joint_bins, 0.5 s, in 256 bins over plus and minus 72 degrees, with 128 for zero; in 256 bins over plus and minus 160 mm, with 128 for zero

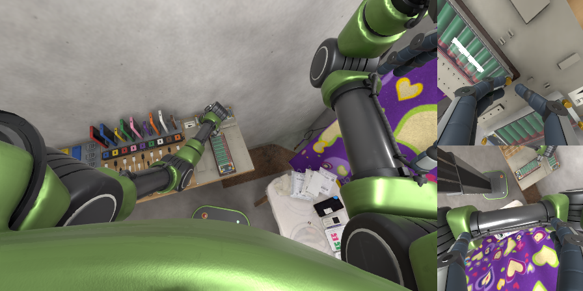R joints -3 76 130 -2 114 2, 271 -207 1622, 0 0 -100, 100 0 0, 126, tips 0 -75 146, 12 74 147, -12 74 147. L joints -15 18 63 -33 -81 -88, 562 135 905, -5 -11 -99, 32 94 -12, 15, tips 0 16 145, 12 -15 147, -12 -16 147. Torso joints 832. Base. Head 10 66. Camera 93 10 1814, 40 7 -91, 17 -99 0

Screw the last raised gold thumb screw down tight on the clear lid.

128 128 128 128 128 128 255 128 128 128 128 128 128 128 128 128 127 129 125 128 129 130 15 128 124 128 128 128 128 128 134 128 128 128 128 128 128 128
